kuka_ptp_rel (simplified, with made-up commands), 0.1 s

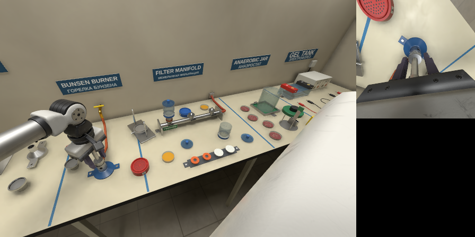R joints -57 108 88 115 73 83 -89, 677 -17 73, 0 0 -100, -52 85 0, 42. Torso joints 583. Base. Camera 237 -53 536, 61 -48 -63, -62 -78 0

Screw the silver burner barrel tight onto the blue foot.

PTP_REL {A1 -0.08, A2 -1.37, A3 -0.80, A4 -0.11, A5 0.80, A6 1.18, A7 -11.65}
